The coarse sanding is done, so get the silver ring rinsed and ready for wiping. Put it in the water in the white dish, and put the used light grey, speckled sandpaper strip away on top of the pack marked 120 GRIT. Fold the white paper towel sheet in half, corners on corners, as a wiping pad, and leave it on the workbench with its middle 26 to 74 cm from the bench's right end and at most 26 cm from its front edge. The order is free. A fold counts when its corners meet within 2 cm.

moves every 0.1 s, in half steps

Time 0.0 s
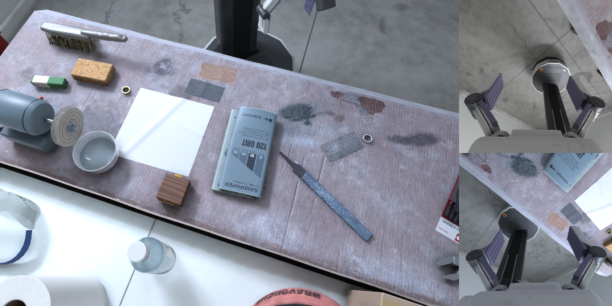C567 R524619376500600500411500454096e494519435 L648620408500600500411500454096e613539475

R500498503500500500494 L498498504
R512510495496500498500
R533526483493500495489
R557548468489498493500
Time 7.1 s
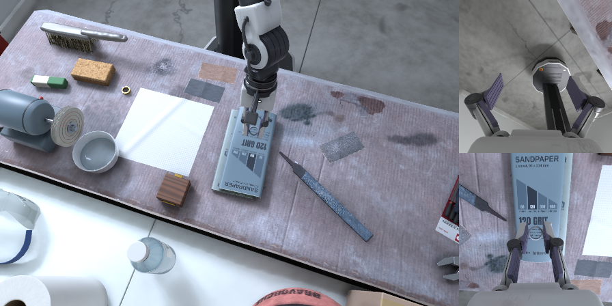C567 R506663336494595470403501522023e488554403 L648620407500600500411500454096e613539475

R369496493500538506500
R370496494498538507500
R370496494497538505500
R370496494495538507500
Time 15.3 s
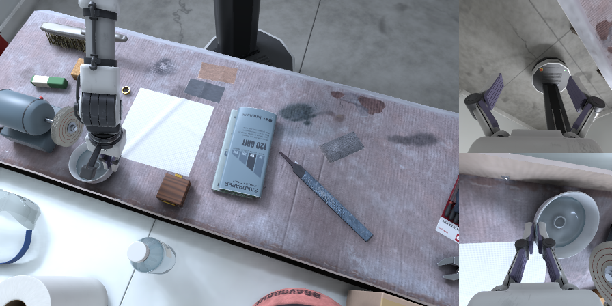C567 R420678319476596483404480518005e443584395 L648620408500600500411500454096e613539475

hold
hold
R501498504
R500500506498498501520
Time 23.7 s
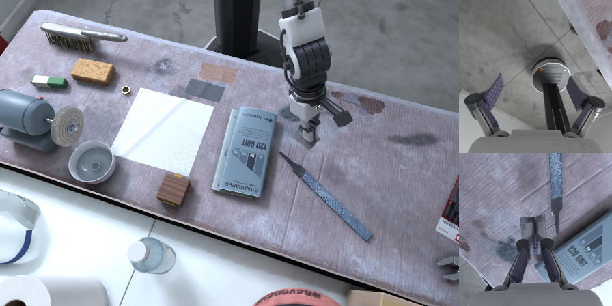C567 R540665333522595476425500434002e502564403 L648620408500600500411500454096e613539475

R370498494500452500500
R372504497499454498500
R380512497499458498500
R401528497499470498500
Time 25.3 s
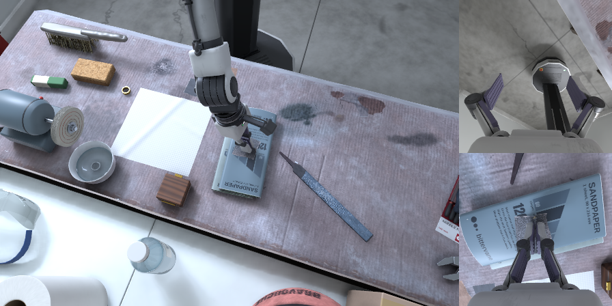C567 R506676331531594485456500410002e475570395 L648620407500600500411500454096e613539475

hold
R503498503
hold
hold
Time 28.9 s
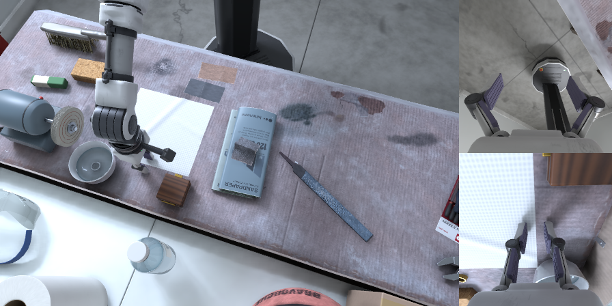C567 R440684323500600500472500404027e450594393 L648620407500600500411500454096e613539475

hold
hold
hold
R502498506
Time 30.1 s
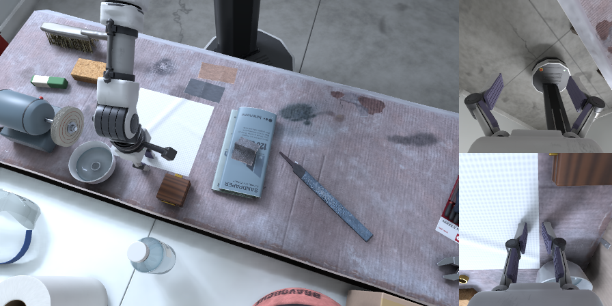C567 R440685324500600500472500404027e450594393 L648620408500600500411500454096e613540474

R507506520
R506506523500500500473
R504506517
R502504509
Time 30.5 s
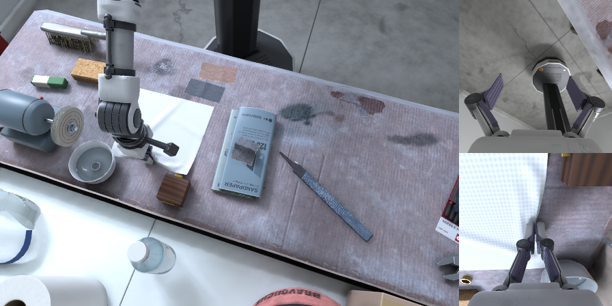C567 R441685326500600500472500404002e449590394 L648620408500600500411500454096e613540475

R501504507
hold
hold
hold
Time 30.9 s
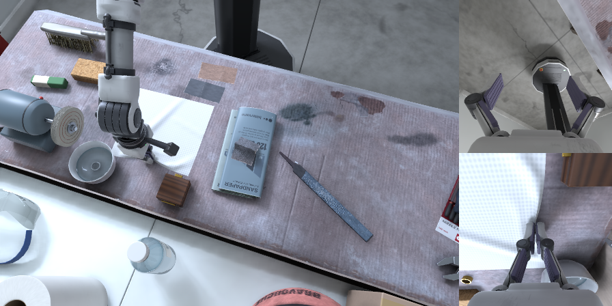C567 R441685326500600500472500404002e449589394 L648620408500600500411500454096e613539475

R501496504498500501500
R501492510486502509500
R502486514473502518500
R504482517464500522500
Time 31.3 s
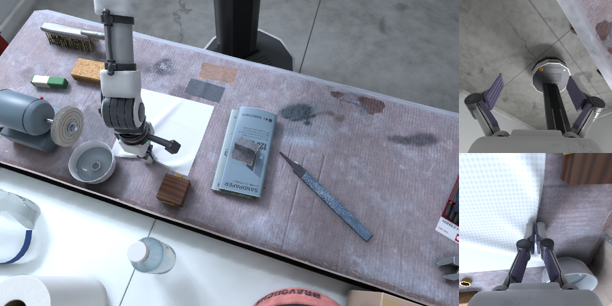C567 R441685327495600493471492405002e447582395 L648620407500600500411500454096e613539475

R509478516464498522500
R509482514467498520500
R509488511472498516500
R508492509475500513500
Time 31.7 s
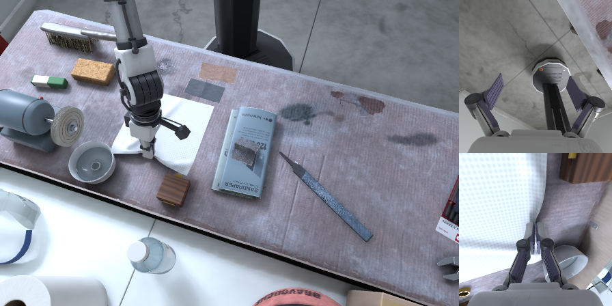C567 R442682329483594471475468409002e444571397 L648619408500600500411500454096e613539475

R505492509476500515500
R503490510476498515500
R505490512474498516500
R505490512472498516500
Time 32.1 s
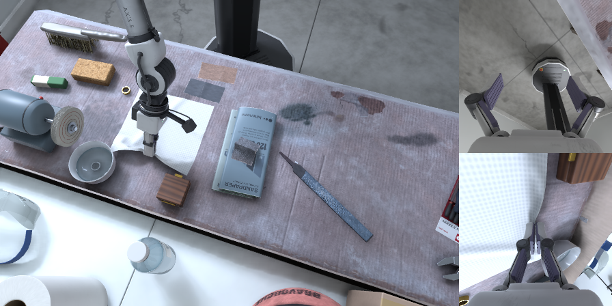C567 R443681330475587457479452415002e444569398 L648620407500600500411500454096e613539475

R505490512466498515500
R506490510460498515500
R506490510458498515500
R508490509458496515500
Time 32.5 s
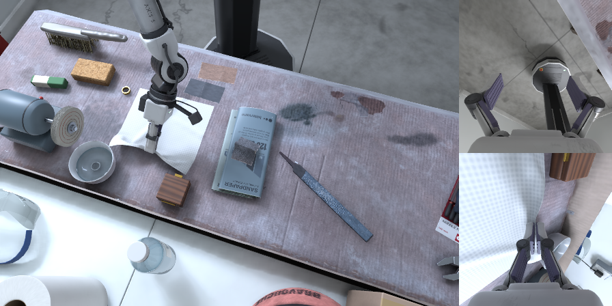C567 R444679332468572439486432428002e446569398 L648620407500600500411500454096e613539475

R508490509459496513500
R506492508471498509500
hold
hold
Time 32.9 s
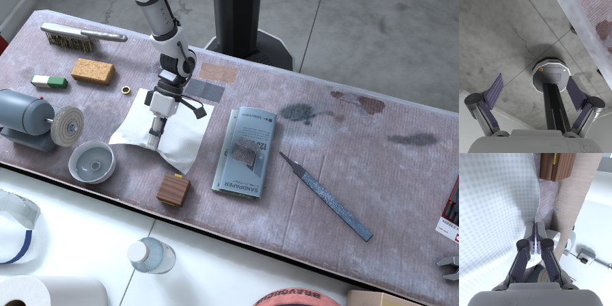C567 R445678333465557426491419442002e449573396 L648620407500600500411500454096e613539475

hold
hold
hold
R500498500
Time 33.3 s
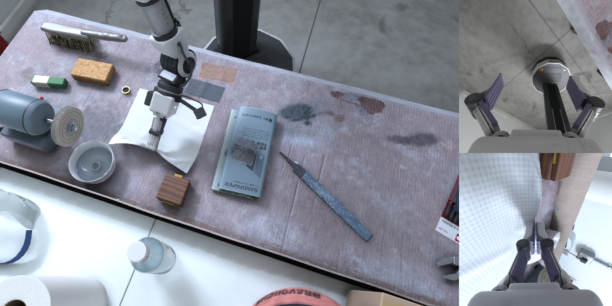C567 R445678333465557426491419442002e449573396 L648620407500600500411500454096e613539475

hold
hold
hold
hold
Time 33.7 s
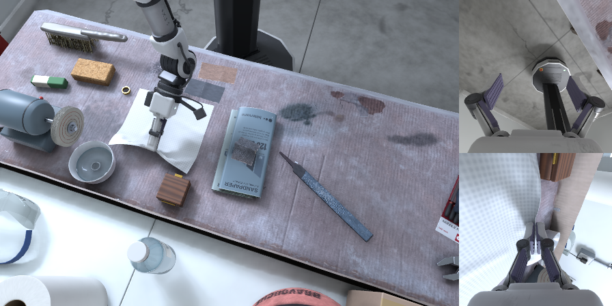C567 R445678333465557426491419442002e449573396 L648620407500600500411500454096e613539475

hold
hold
R501496507497500503500
R509492526487506506500
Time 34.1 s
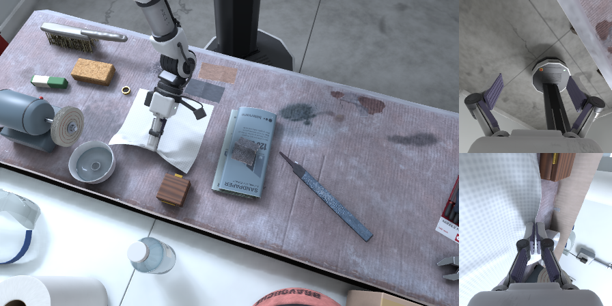C567 R445678333465557426491419442002e449573396 L648620407500600500411500454096e613539475

R518488550475510511500
R523486562469508513500
R524484563468502514500
R520486559473498512500
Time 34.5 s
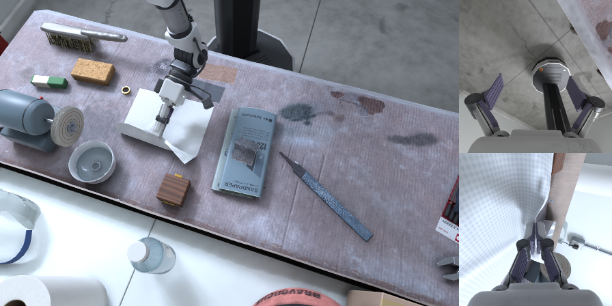C567 R448676342458542419495410456002e458576394 L648620407500600500411500454096e613539475

R519488554479498510500
R517490548487498506500
R515492542492500506500
R510494528
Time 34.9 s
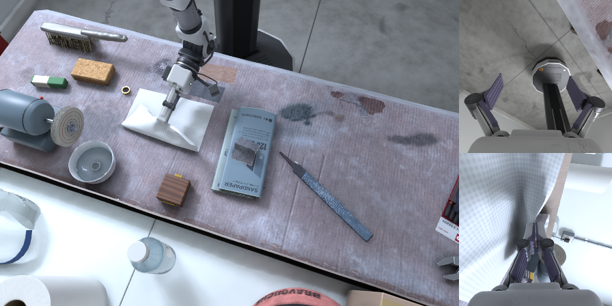C567 R452675351458532415500406465002e464580393 L648620407500600500411500454096e613539475

R504496515
hold
hold
hold
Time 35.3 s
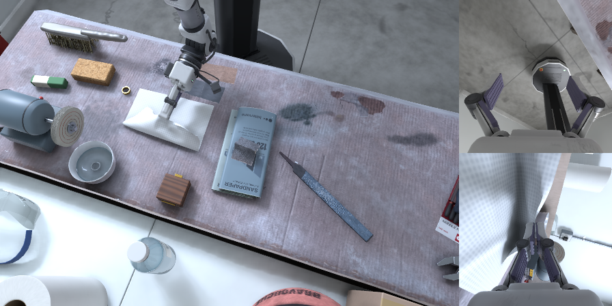C567 R452675353457531415501406466002e465580393 L648620407500600500411500454096e613539475

hold
hold
hold
R497508505496500493500
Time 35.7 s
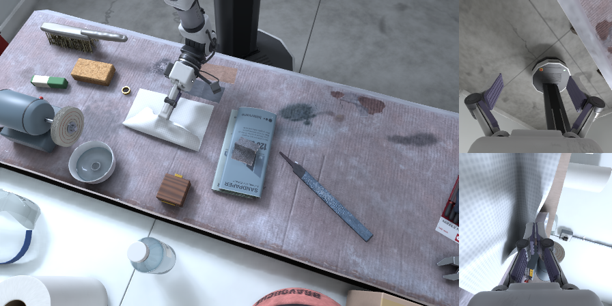C567 R452675353457531415501406466002e465580393 L648620407500600500411500454096e613539475

R492518509496502485500
R489522512493502482500
R493518514496502485500
R499510524498502488500
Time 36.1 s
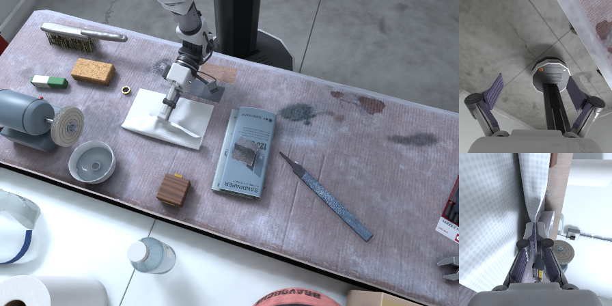C567 R451678354459532414492405469002e464583392 L648620407500600500411500454096e613539475

R507504536499500490500
R513500547
R514500551500498494500
R510498536
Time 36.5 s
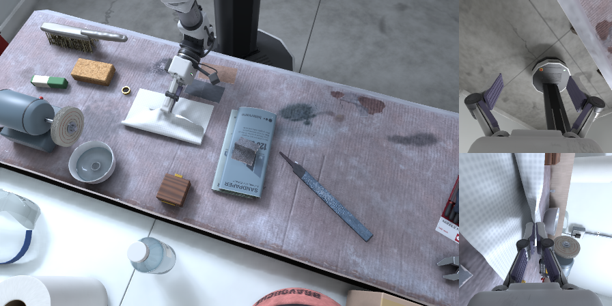C567 R452679361461534414487406468002e465584392 L648620408500600500411500454096e613539475

R505498519
hold
hold
hold
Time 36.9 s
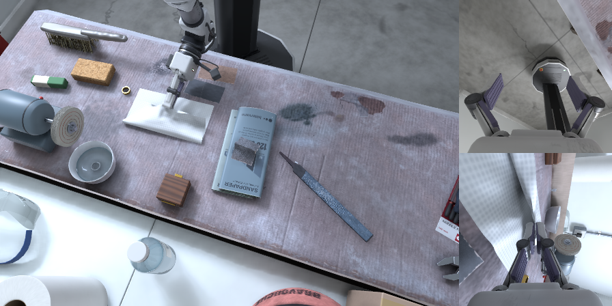C567 R453679364462535414486406468002e466585392 L648620407500600500411500454096e613539475

hold
hold
hold
hold
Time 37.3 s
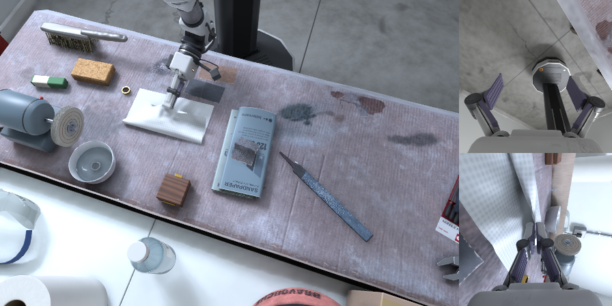C567 R453679364462535414486406468002e466585392 L648620407500600500411500454096e613539475

hold
R503496519496500495500
R507496533494500492500
R509496545495500491500
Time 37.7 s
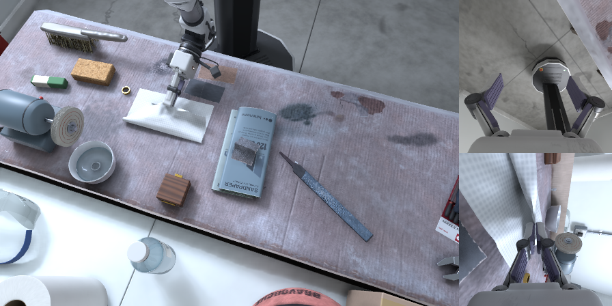C567 R453679366463534414484406470002e467585392 L648620407500600500411500454096e613539475

R509498542
R508502535500500497500
R509508529503500497500
R506514523507500496500
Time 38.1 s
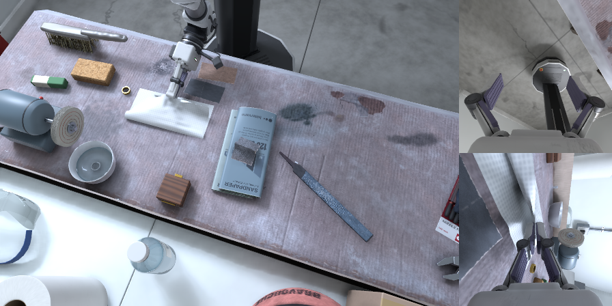C567 R455680372464535414481407470002e470588392 L648620408500600500411500454096e613539475

R505518519510500494500
R503512513
hold
hold
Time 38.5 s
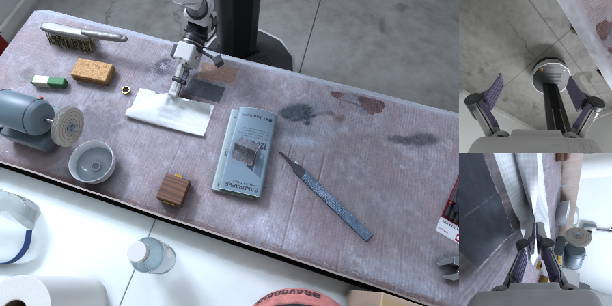C567 R456682375465540415479409466002e471588392 L648620407500600500411500454096e613539475

hold
hold
hold
R500498503500500500510
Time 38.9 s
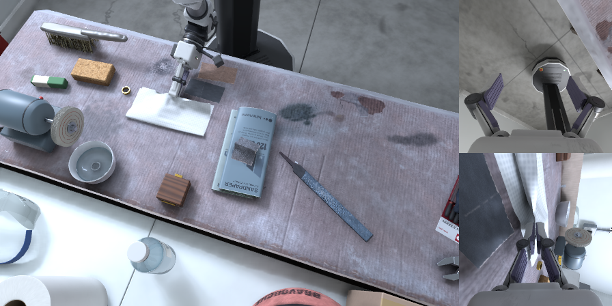C567 R456682375465540415479409465002e471588392 L648620407500600500411500454096e613539475

R498496501
R500492500500500500517
R500490500
R500488500
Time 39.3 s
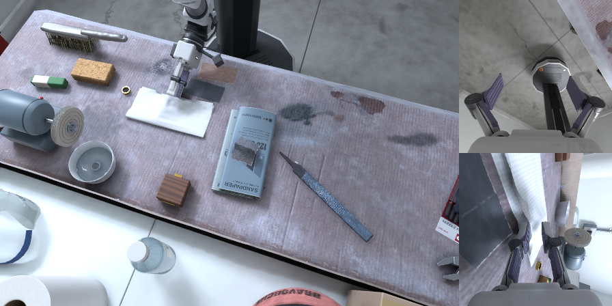C567 R456682374465540416479409465020e470587392 L648620407500600500411500454096e613539475

hold
R500494503
R502498512
R505496522
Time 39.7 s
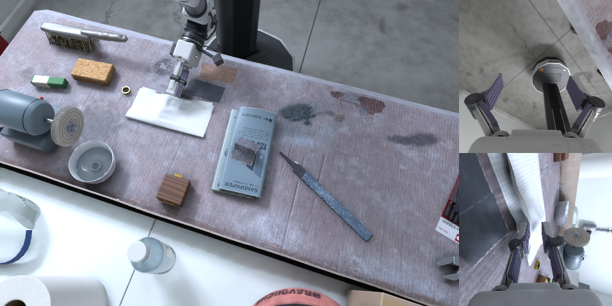C567 R455681375465540416479409465020e470586392 L648620407500600500411500454096e613539475

R510494534
R513488541
R515476545503500503500
R513464547505500503500
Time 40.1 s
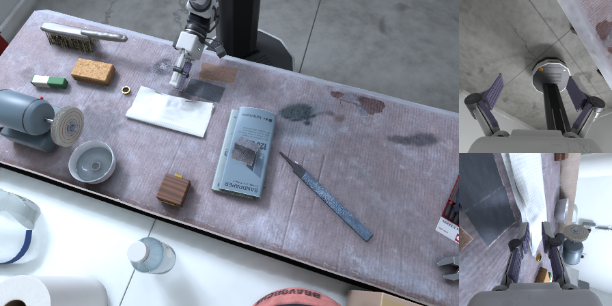C567 R457680380465540416479409465020e475587392 L648620407500600500411500454096e613539475

R511452538510500502500
R509450529510500499500
R504464515
R501482507
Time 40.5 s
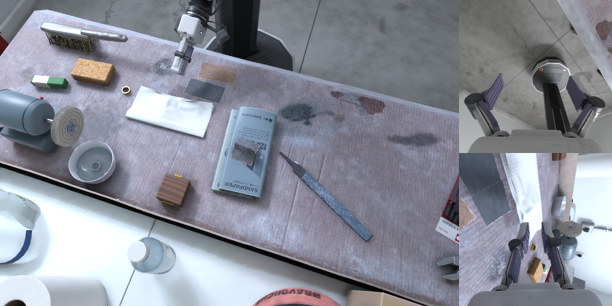C567 R459671387465545418480411459020e475578393 L648620408500600500411500454096e613539475

hold
hold
hold
hold
